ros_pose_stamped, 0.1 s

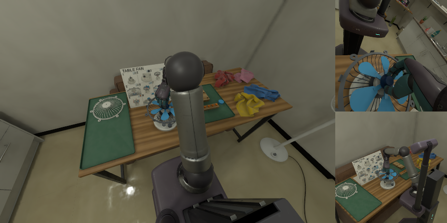R 458 7 187, -1 0 -100, -72 70 0, 25, tips 15 25 125, 24 66 126, 6 65 126, -10 40 66, -21 39 60. Base. Camera 14 132 707, 59 -18 -79, -30 -95 0
pose: {position: {x: 0.4582, y: 0.0075, z: 0.1868}, orientation: {x: 0.390, y: -0.921, z: 0.000, w: 0.004}}
gripper: {position: 0.0251}
thumb: {thumb_x: 0.0148, thumb_y: 0.0254, thumb_z: 0.1249}
index: {index_x: 0.0241, index_y: 0.0655, index_z: 0.1260}
middle: {middle_x: 0.0059, middle_y: 0.0654, middle_z: 0.1259}
ring: {ring_x: -0.0098, ring_y: 0.0398, ring_z: 0.0663}
little: {little_x: -0.0215, little_y: 0.0389, little_z: 0.0598}
base: {forward: 0.0000, left: 0.0000, turn_left: 0.000}

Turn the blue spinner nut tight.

pose: {position: {x: 0.4590, y: 0.0071, z: 0.1852}, orientation: {x: 0.156, y: -0.988, z: 0.002, w: 0.001}}
gripper: {position: 0.0088}
thumb: {thumb_x: 0.0158, thumb_y: 0.0404, thumb_z: 0.1209}
index: {index_x: 0.0231, index_y: 0.0605, index_z: 0.1240}
middle: {middle_x: 0.0059, middle_y: 0.0604, middle_z: 0.1229}
ring: {ring_x: -0.0098, ring_y: 0.0398, ring_z: 0.0643}
little: {little_x: -0.0205, little_y: 0.0399, little_z: 0.0578}
base: {forward: 0.0000, left: -0.0001, turn_left: 0.000}
